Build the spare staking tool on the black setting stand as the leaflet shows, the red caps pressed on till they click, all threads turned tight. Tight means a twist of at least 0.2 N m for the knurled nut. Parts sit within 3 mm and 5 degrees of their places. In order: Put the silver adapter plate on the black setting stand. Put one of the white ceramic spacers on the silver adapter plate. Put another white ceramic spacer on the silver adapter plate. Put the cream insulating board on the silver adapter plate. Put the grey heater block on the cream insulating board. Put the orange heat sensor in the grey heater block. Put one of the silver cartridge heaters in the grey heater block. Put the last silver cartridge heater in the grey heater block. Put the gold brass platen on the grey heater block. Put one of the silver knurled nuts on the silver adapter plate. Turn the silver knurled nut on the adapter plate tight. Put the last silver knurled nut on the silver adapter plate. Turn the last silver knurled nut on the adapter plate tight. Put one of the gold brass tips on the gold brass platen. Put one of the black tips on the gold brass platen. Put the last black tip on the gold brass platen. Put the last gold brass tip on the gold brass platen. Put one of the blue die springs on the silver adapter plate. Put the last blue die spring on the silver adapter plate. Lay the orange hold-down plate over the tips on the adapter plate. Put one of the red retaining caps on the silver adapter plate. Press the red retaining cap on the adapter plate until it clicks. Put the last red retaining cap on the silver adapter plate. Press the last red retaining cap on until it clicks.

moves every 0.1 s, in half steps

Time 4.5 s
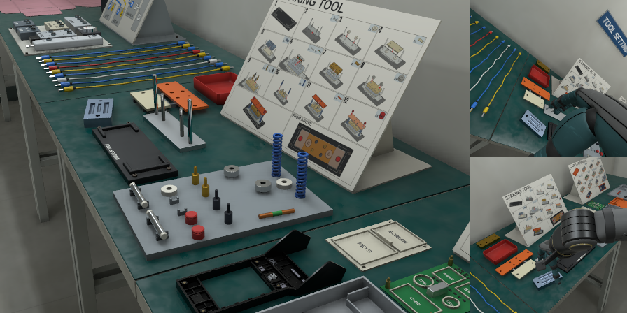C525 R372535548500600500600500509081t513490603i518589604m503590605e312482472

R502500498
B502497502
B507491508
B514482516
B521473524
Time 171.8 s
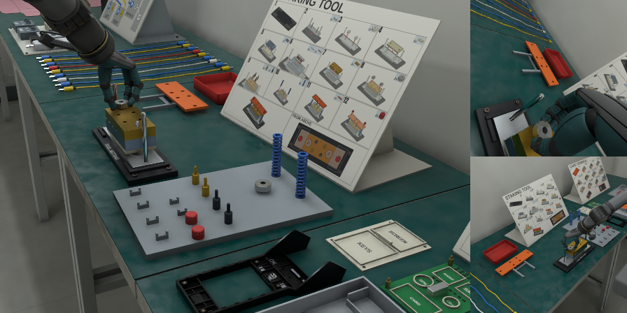C525 R445589494500600502561499580019t513524604i518556605m503555605e427512398

R500500500498502499500t502516495
R502498501498514499500t502516495i499489497m501494498
R502498501500526500500
R502498501500538500500t502517495
R500498500500542500500i499489496m500494498
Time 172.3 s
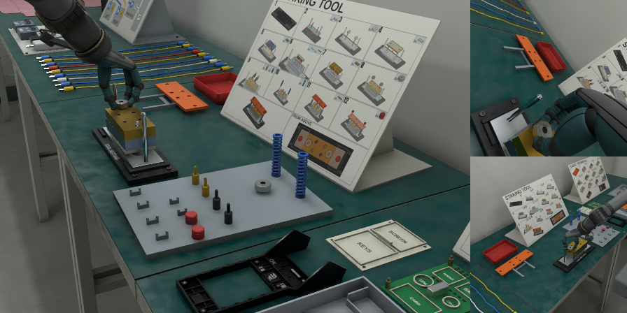C525 R445589494500600501572499569018t511524604i518555605m504554605e428513400

R500500500500542500500t504520493i499487496m500493498
R502500501500542500500t506523491i499486495m500492497
R502498499500534500500m500491497
R502498499500526500500t509523491
R502498499500518500500t510523491
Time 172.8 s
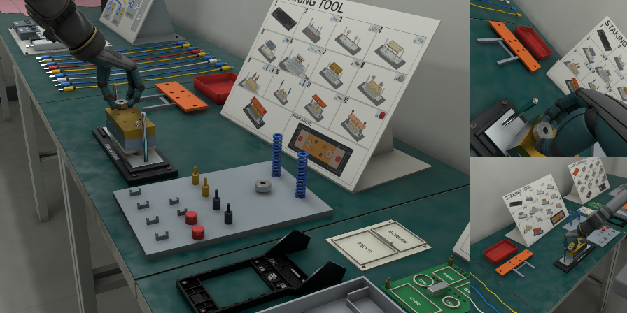C525 R445589494500600501587499550018t508524604i518554605m503555605e431513405

R502500499500516500500e507508510
R503500497500516500500
R503500497500514500500
R503500497500510500500
hold
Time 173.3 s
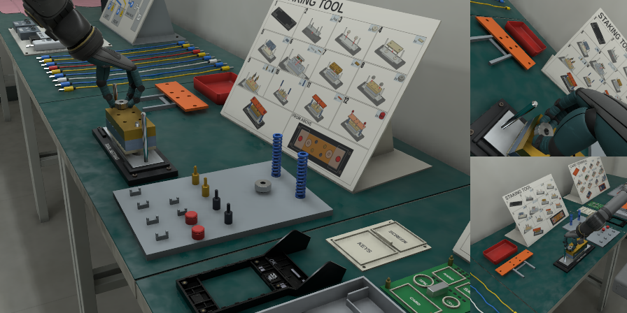C525 R445589495500600502591499542016t513525604i518553604m503555605e432514407

R501500498500498500500
hold
Rt505522492m500489496
hold
hold
R503498497500514500500
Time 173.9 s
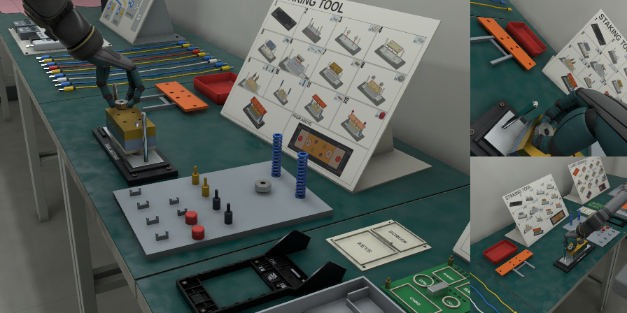C525 R445589495500600502590499543016t513525604i517553604m503555605e432514407

R503498497500528500500
R503500497500526500500
R501500496
hold
hold
hold
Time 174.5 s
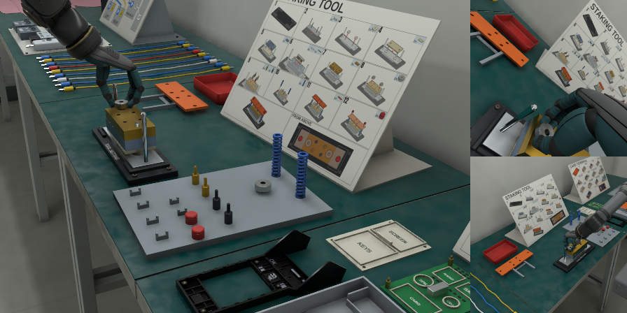C525 R445589495501600502595499532016t512525604i517552604m503556606e433514411

R501498496t503512497i500495499m501494498
R501496496t501500500i500499500m500499500
R501496496499502502500t500499500i500501500m500501500
Rt500499500i499501500m499501500
R501498496t500498500i499502500m500502500
Rt500498500i500502500m500502500
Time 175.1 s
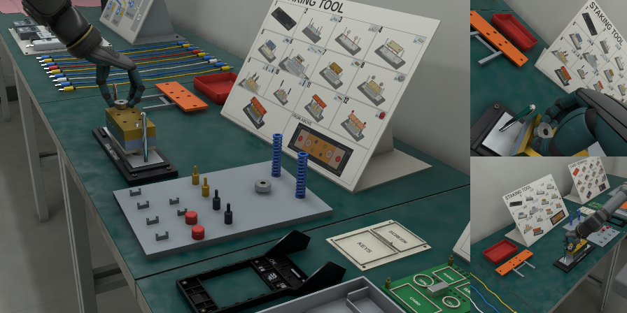C525 R445588495500600502595499531021t512523604i518555605m502558606e433514411

Rt500492500i500508500m500506499
Rt500494500i500509500m500504499
Ri500508500m501503499
Ri500502500
R505488497t501499500i500499500
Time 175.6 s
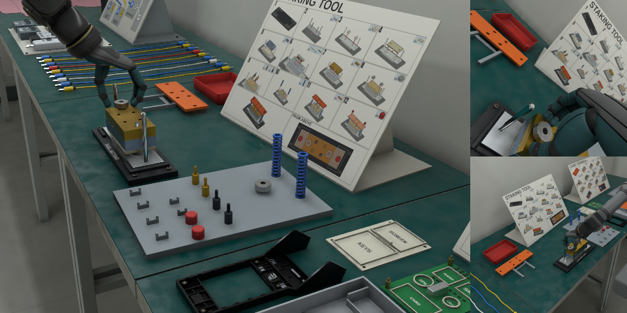C525 R445588494500600502595499531035t512516604i518564605m503563605e433514410

R510470493500498500500
R530458475500492500500t501499500m500501500
R557460454500486500500t500499500e465490427
R583474435500480500500e457500411
R597490424500476500500e455510412
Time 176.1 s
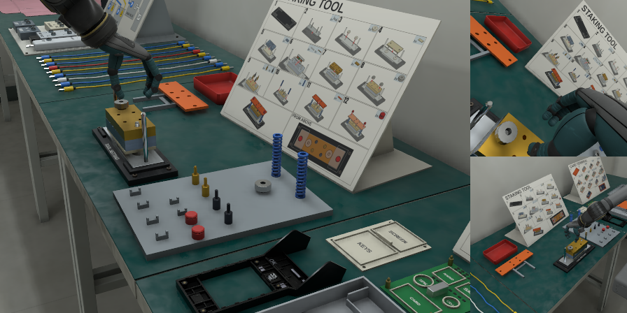C525 R453582488500600501593500537035t513515604i518563605m504564605e428512400

R602504419501474498500e457514425
R603516417499474498500e463520435
R605522418499474498500e471522450
R603526417500474500500e479526463
R603528417500474500500i500501500e486532469
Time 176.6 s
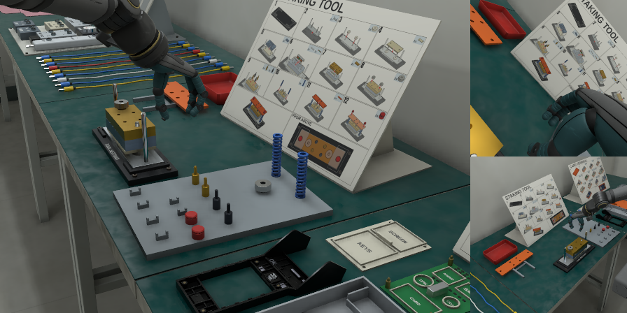C525 R477585470500600501583500556036t513515604i518563605m504564605e421516387

R603530417501474498500e496542478
R602530419499474498500e504556485
R602530419499474498500e511570491
R602530419498474499500e516574501
R602530421498474499500e521576512
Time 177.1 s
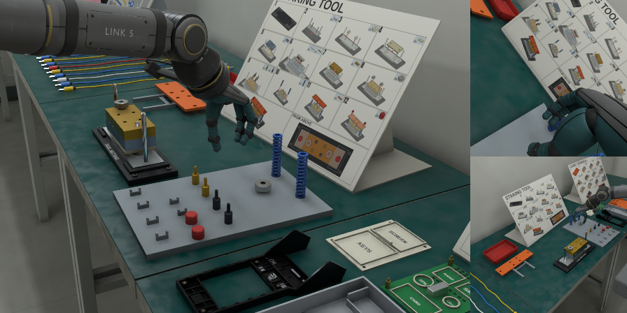C525 R498592453499600501571500570036t513515604i518564605m504564605e421528384

R586534431499478498500e525570520
R565540448499482498500
R539538467
R519524485
R508510494
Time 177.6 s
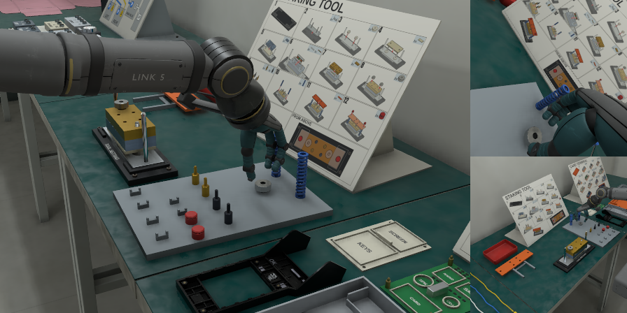C525 R509598444500600500564500577036t513515604i518564605m504564605e425539388

hold
hold
hold
R500512500
R500526500
R500534500499498502500
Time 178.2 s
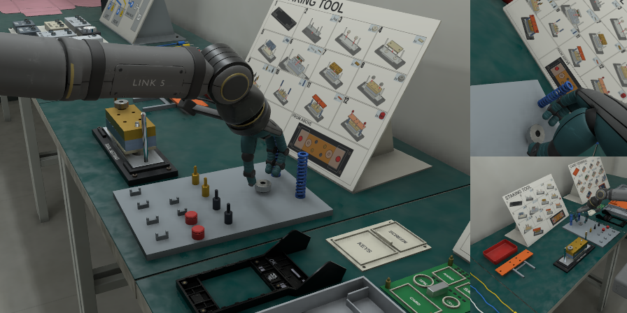C525 R510601444500600500564500577036t513515604i518564605m504564605e426540388

R500532500
R500522500
R500512500500500500500
hold
R500500500t500503500i500498500m500497500
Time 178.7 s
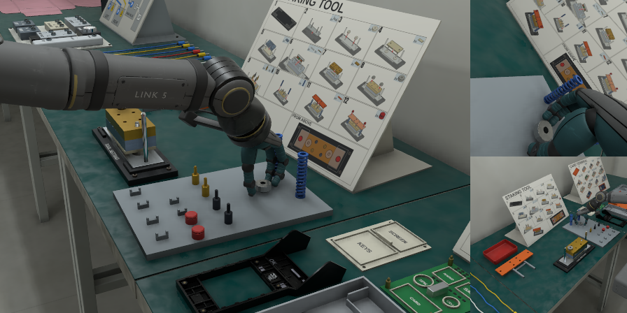C525 R510605444500600500564500577036t513515604i518564605m504564605e426542389

Rt500505500i500496500m500495500
Ri500496500
Rt500504500i500496500m500495500
Rt500503500i500496500m500495500
Rt500503500i500496500m500495500
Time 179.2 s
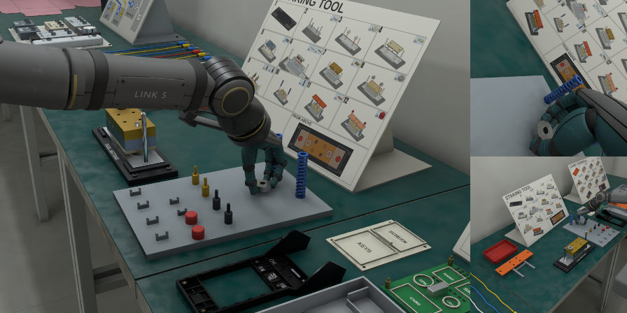C525 R510605444500600500564500577024t513521604i518558605m504557605e426542389

Rt500503500i500496500m500495500
Rt500504500i500496500m500499500
Rt500499500i500496500m500501500
Rt500501500i500499500m500498500
Rt500506499i500497499m500496499
Rt500509498i500497499
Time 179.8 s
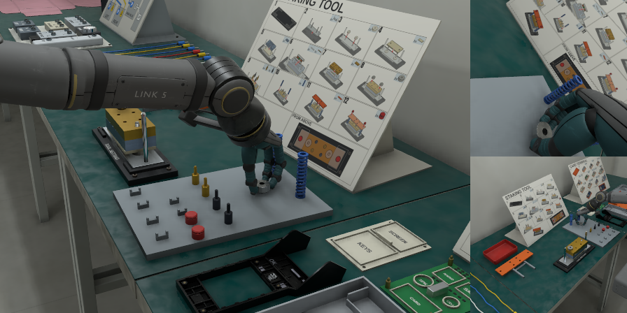C525 R510605444500600500564500577021t513522605i518555605m503555606e426542389

Rt500507498m500498499
Rt500507498m500497499
Ri500497499
hold
hold
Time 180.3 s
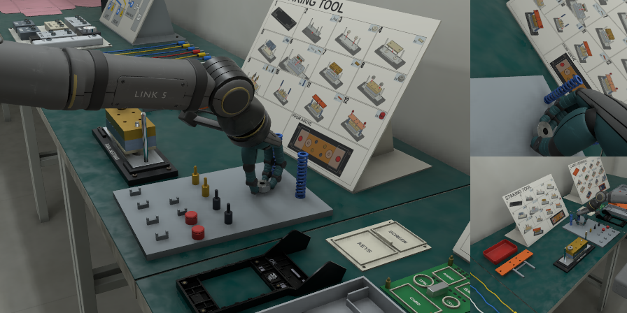C525 R510605444500600500564500577019t513523604i518555605m503555606e426542389

R492482506
R480462513
R455442525
R433434539
R413434548t500508498i499496499m500496498
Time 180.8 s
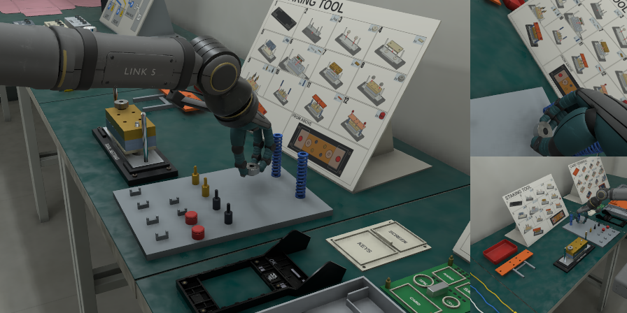C525 R504597447500600500564500577019t513523604i518555605m503555606e423535385

R403438553t500509498i499495499
R399440554e465432475
R398440556t500510498i500494499m501495499e466436480
R396442557502500501500e467434486
R395446559e469436493
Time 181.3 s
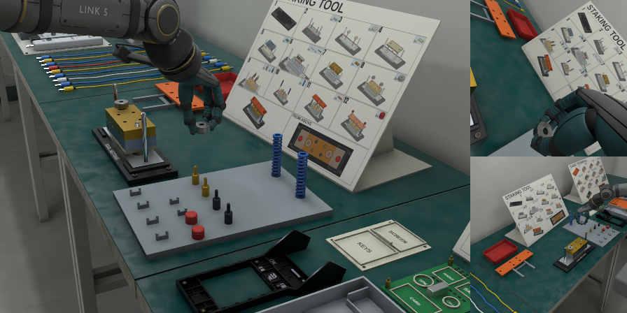C525 R483584458501600500564500577018t513523604i518554605m503554606e416520380

R394454559e472438502
R394464559e477446506
R398490556e487456511
R408514551e498470514
R435538537e512490516
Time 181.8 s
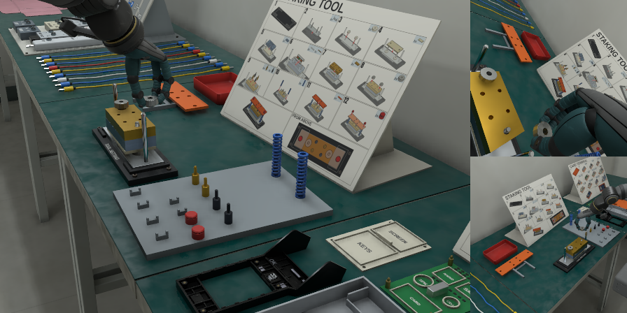C525 R463578469501600500564499577018t513523604i518554605m504554606e412509382

R462548522
R483538510
Rt500507498i500497499m500496498
hold
hold
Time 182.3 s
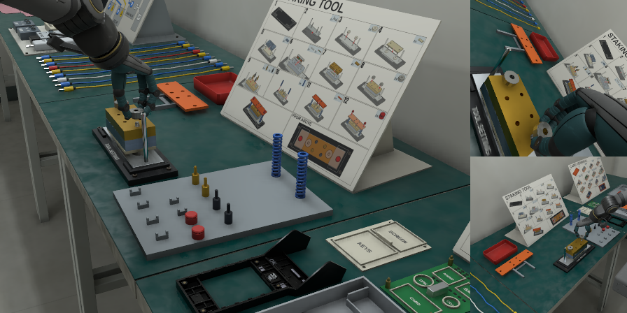C525 R456585473500600500564499577019t513523604i518554605m504554606e414509383

hold
R502502501
R502506501
R502510501499500502500
R502510501
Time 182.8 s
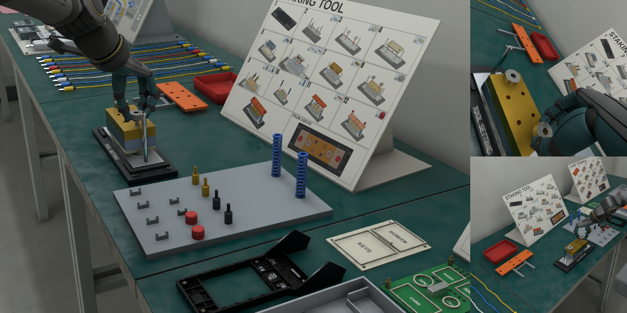C525 R456586473500600500564500577019t513523604i518554605m504554605e415510383

R502510501
R502510501
R502510501
hold
R502498501t501509498i499497499
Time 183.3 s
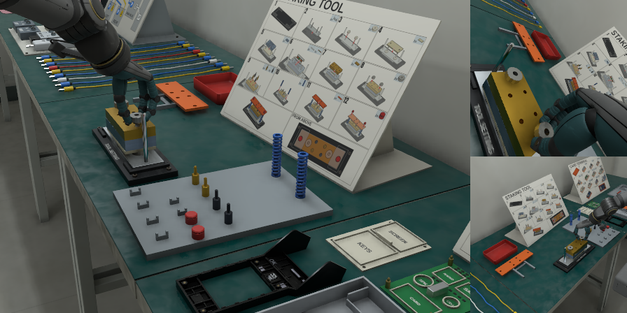C525 R456588473500600500564500577018t513523604i518553605m504554605e416511384

hold
hold
hold
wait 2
R502500499500516500500t500511497i500496499
R502500499498530499500m500496499
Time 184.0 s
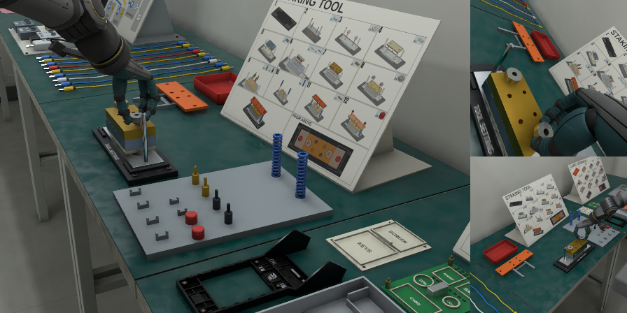C525 R456588473499600500565500576018t513523604i517553605m504554605e415510384

R502500501498542499500
R502500501500546500500t500507498i500498499m500497499
R502498501501548498500
R502498499501546498500t500505499m500497499
R502498501501532498500t500502500i500499500m500499500
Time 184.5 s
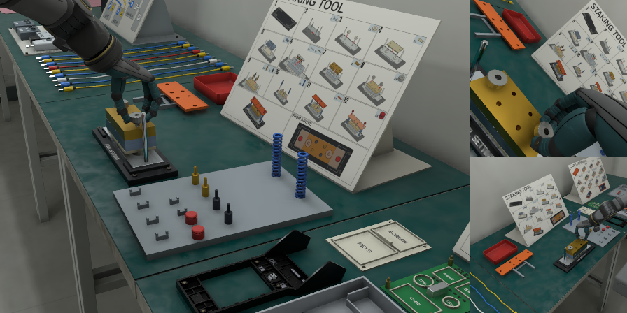C525 R456588473500600500586500551019t513523604i518554605m503554605e419512386

Rt500499500i500500501m500501500
Rt500499500i500501500
Rt500499500i500502500m500502500
Rt500498500i500503500m500503500
Rt500495500i500507500m500507500
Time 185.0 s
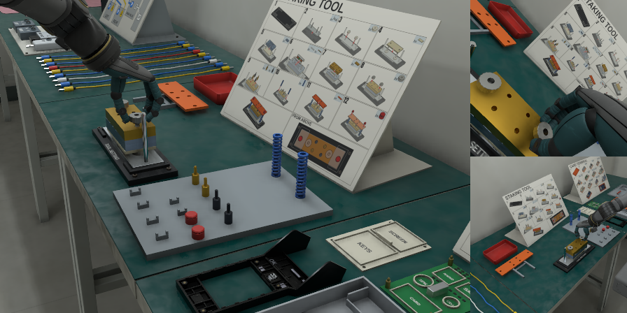C525 R456587473500600500589500545024t513520604i518556605m503557606e420512387

Rt500489500i500512500m500512500
Rt500485500i500516500m500515500
Rt500486500i500515500m500514500
hold
hold
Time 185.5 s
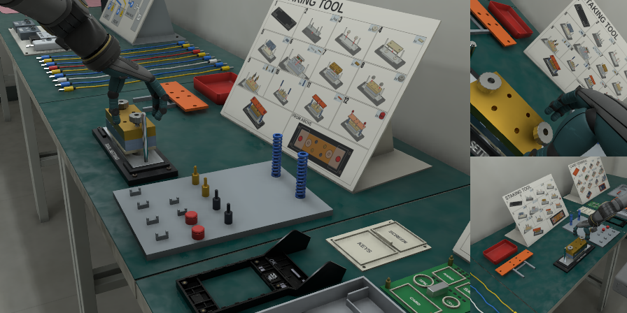C525 R456587473500600500589500545059t513504605i518575605m503575606e420512387

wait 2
R502500501
R510500503
R515500504
R521500506
R521500506
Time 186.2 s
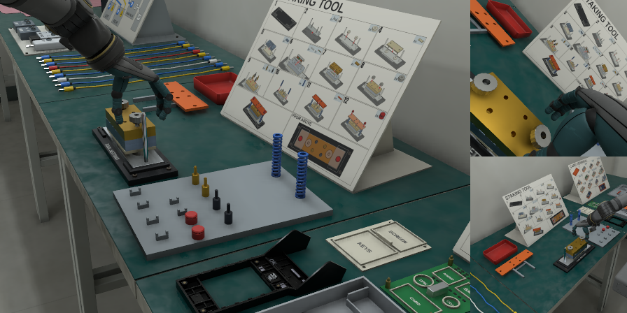C525 R458587474500600500589500545061t513503604i518576605m503576606e420512388

R517500507
hold
hold
hold
hold
R505500512
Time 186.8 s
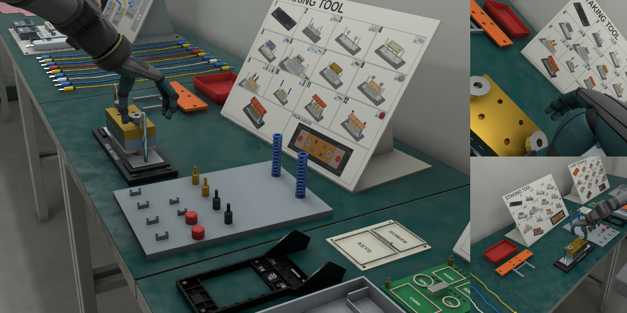C525 R460588475500600500589500545061t513503604i518576605m503576606e421512389

R510500524
R516500530e524512526
R521500529t500501500e522512523
R527500520t500504501e517510520
R533500509t499506501e511506513
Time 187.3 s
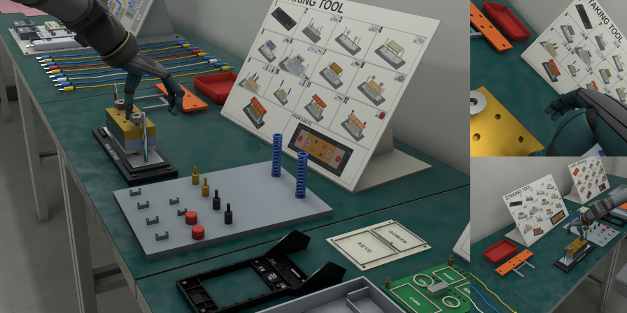C525 R463588480500600500589500545066t515497604i518576605m503576606e425514393

R535500495t498507501e503504503
R534500485t496508500e497502495
R524500476t493507500e491500487
R513500468t490504500e485498481
R497500466t490500500e480496475
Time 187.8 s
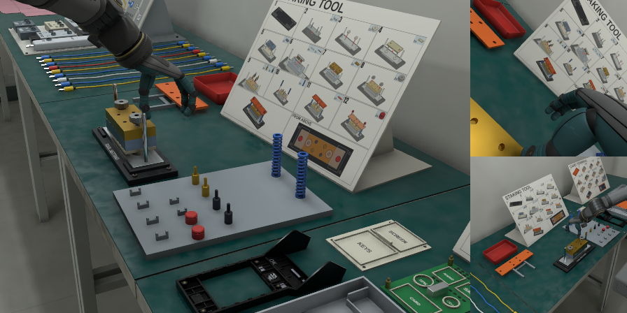C525 R468588477500600500590500545055t516508605i518576605m503576606e425514392

R484500470t492497499e478496475
R475500478t494494499
R468500489t498493499
R470500502t501495500
R474500511t503496500
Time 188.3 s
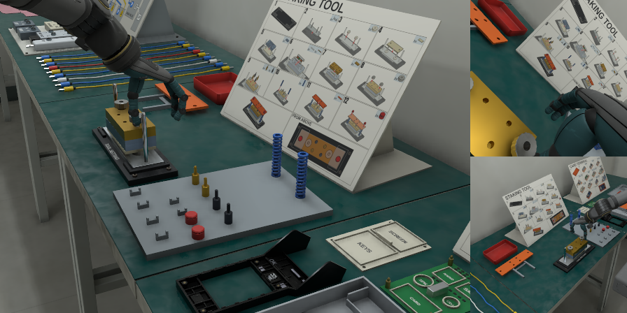C525 R464588473500600500589500545060t507503604i518576605m503576606e421513388

R483500522t504497500
R492500529t506498500
R504500530t506500501
R516500530t506502501
R527500522t505505501
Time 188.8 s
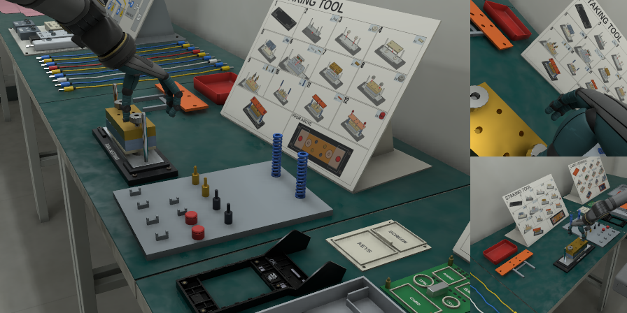C525 R462588478500600500589500545067t511496604i518576605m503576606e424513392

R534500512t503508501
R534500497t501509501
R533500487t498509501
R524500476t495507500
R513500468t492505500
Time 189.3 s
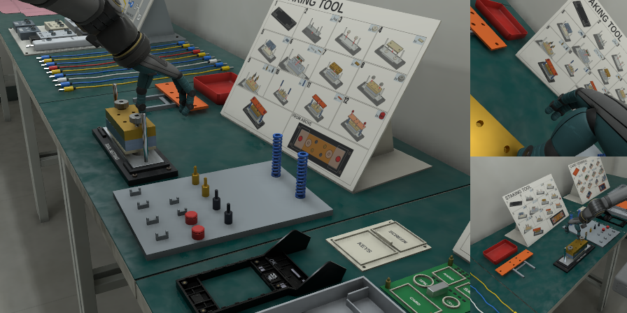C525 R468588479500600500589500545058t520505605i518576605m503576606e425514393

R497502466t491501500e482502476
R486502469t491497500e481502474
R475502478t493493499
R468500489t496491499
R468500501t499490499
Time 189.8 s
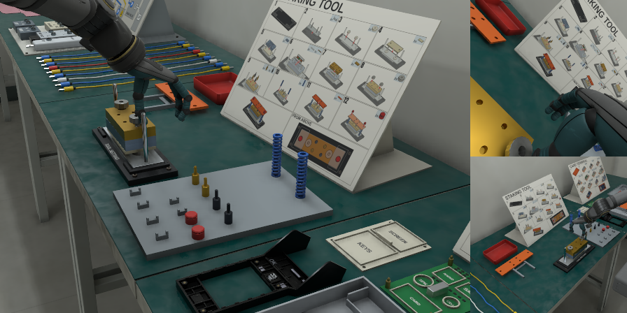C525 R465588473500600500589500545054t507509604i518576605m503576606e422513389

R472500511t502490500
R479500521t505492500
R492500529t506495500
R504500530t505499500
R517500528t504501500
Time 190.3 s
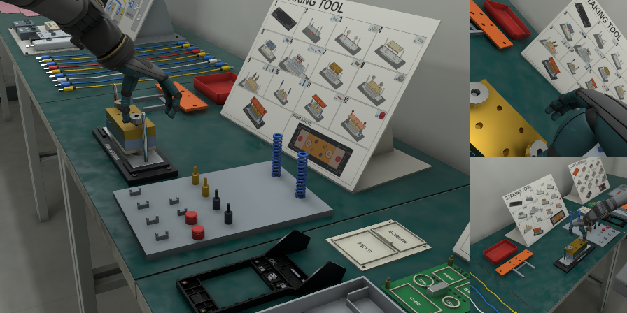C525 R461588477500600500589500545067t511497604i518576605m503576606e424513391

R526500518t503503501
R533500509t502505501
R534500497t500506501
R533500487t497508501
R524500476t494509501
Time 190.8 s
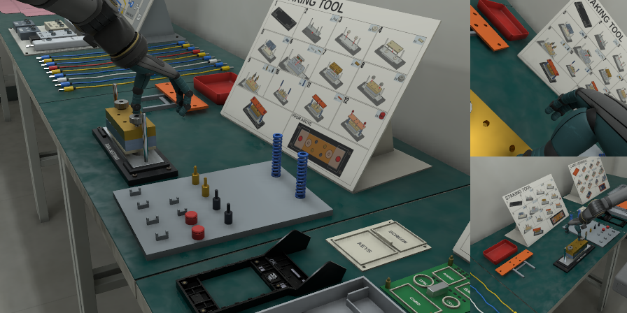C525 R466588480500600500589500545065t521498604i518576605m503576606e426514394

R514500467t491507500
R500502465t490504500
R487502467t488498499e479500473
R476502476t490494499e482502476
R468500487t493491499
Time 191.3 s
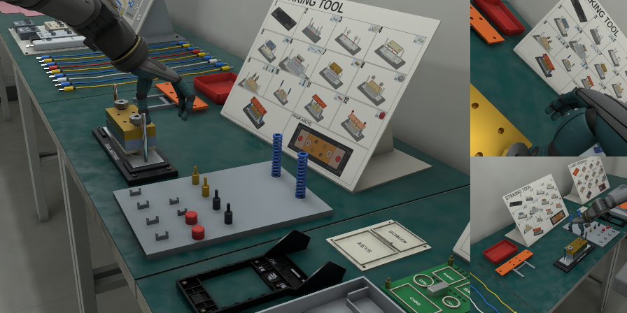C525 R467588474500600500589500545052t509511604i518576605m503576606e422514389

R466500501t498490499
R472500511t501492500
R482500511t503495500
Rt504497500
Rt505501501
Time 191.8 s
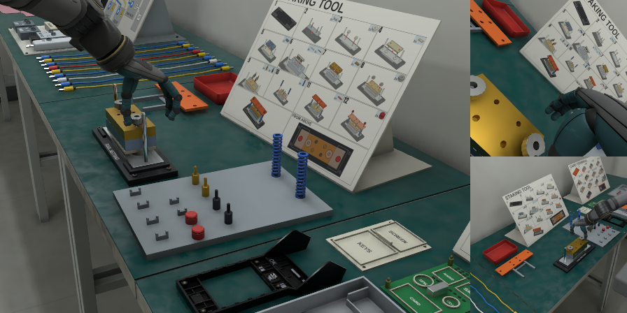C525 R462588475500600500589500545064t508499604i518576605m503576606e422513389

Rt505502501
R500500500t504503501
Rt503504501
R500500506
R499500516t502504500
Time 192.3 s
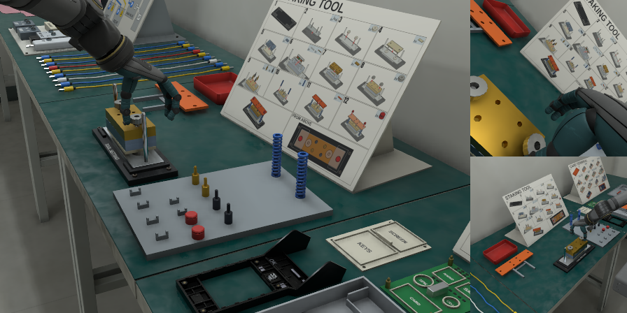C525 R461588475500600500589500545063t513500605i518576605m503576606e422513389

R504500524t501504500
R513500527
R522500523t501506500
R531500515
R534498504t499508500
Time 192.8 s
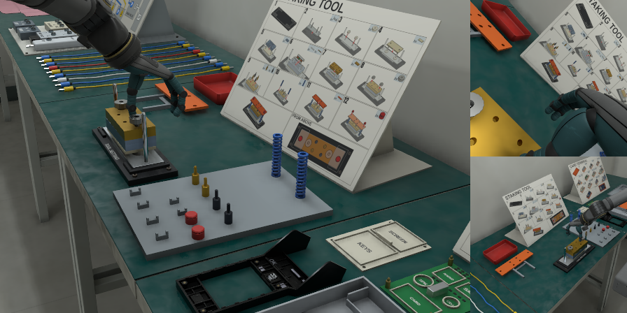C525 R464588480500600500589500545062t517501604i518576605m503576606e425514393

R534498491t496507501
R528500481
R518500472t492503500
R505500468t492499500
R490500468t492497499
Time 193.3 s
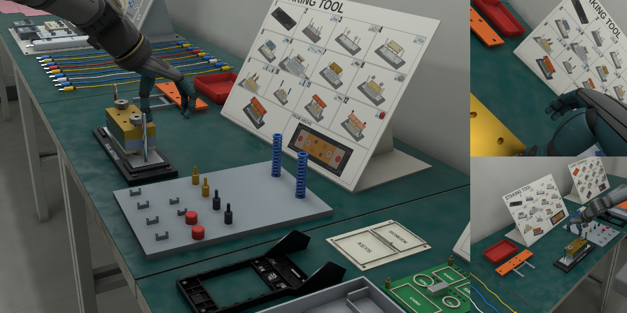C525 R468588477500600500589500545053t514510605i518576605m503576606e424514392

R481500474t494494499
R472502482t497492499e483500480
R469502493t500490500e491502489
R469500506t502492500e499504498
R476500518t503494500
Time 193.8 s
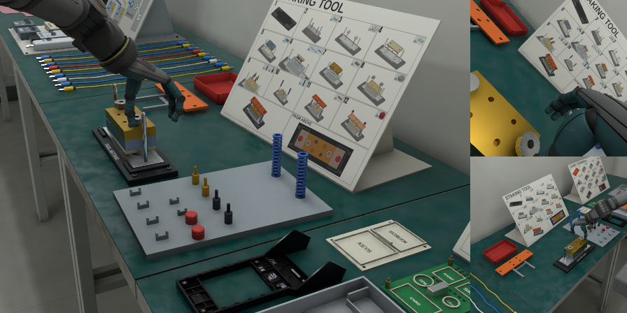C525 R462588474500600500589500545063t508501604i518576605m503576606e421513388

R486500525t504497500
R498500529t504499500
R510500530t504501500
R522500523t503503500
R531500515t502505501
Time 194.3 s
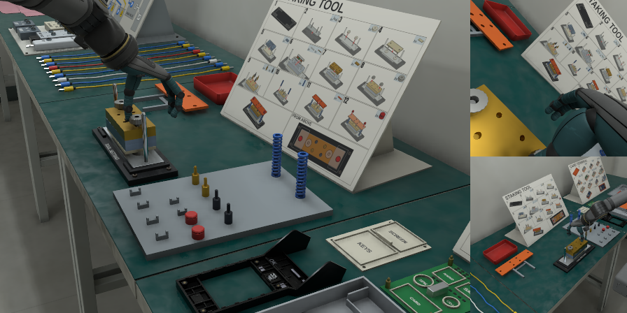C525 R463588479500600500589500545066t515497604i518576605m503576606e425514393

R534500504t500506501
R534500491t498507501
R528500481t495507500
R519500470t492506500
R506500466t490503500
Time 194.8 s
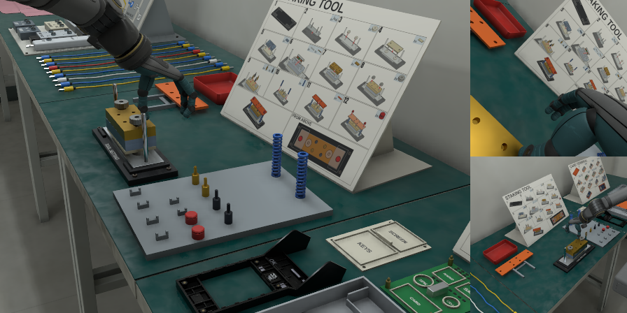C525 R468588478500600500590500544055t519508605i518576605m503576606e425514393

R492500464t489499500
R479502471t490495499
R470502481t493492499
R468500495t497490499
R469500508t500492500e499504498
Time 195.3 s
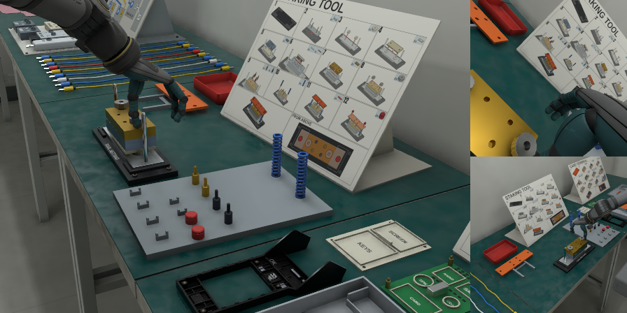C525 R464588473500600500589500545060t506503604i518576605m503576606e422513389

R479500517t502494500e508506509
R486500525t504496500e516510517
R498500529t505501500
R510500530t506503501
R522500523t505505501
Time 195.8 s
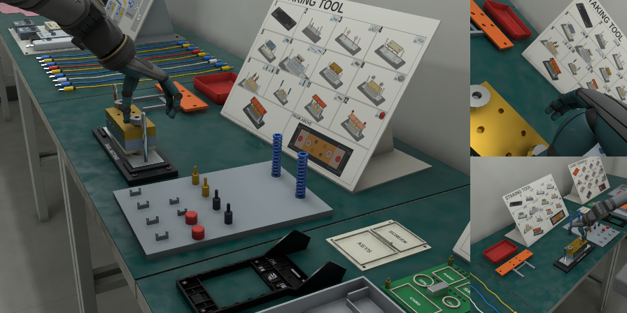C525 R462588478500600500589500545066t512497604i518576605m503576606e424514392

R531500515
R534500504t501508501
R534500491t498509501
R528500481t496508501
R519500470t493506500
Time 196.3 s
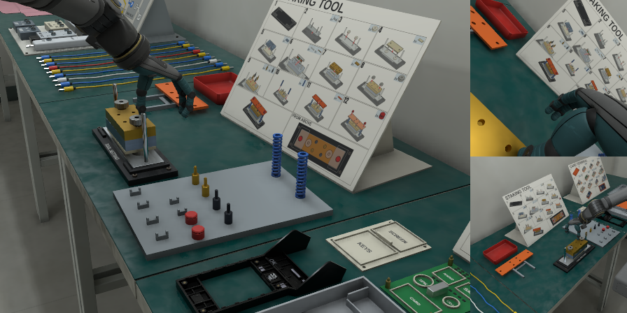C525 R468588479500600500590500545057t520506605i518576605m503576606e426515393

R506500466t491502500
R491502466t491499499
R481502474t492495499
R472502482t494492499
R469500493t497490499
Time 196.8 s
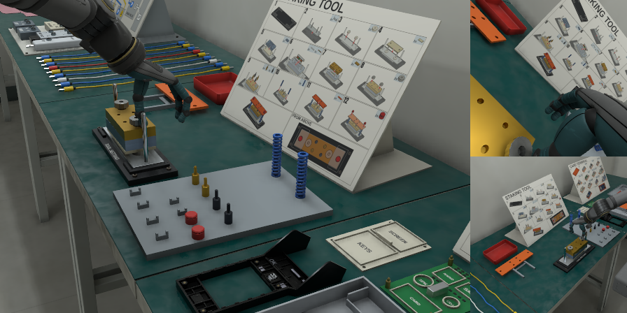C525 R465589473500600500589500545055t507508604i518576605m503576606e422514389

R467500505t501489500
R476500512t503493500
Rt505495500
Rt504500500
Rt503502500
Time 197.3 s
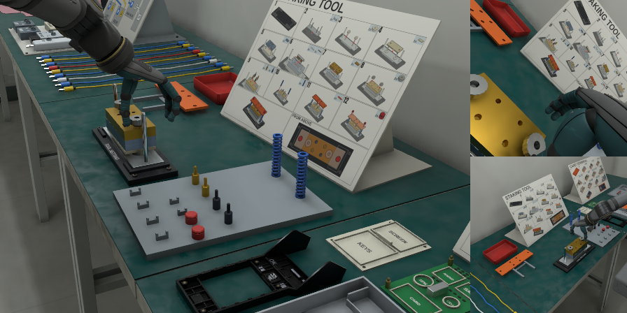C525 R461589475500600500589500545064t511499604i518576605m503576606e422513389

Rt502503501
Rt501503501
R501498502t502503501
R501498511t502504500
R502500521
R509500527
R518500526t501505500
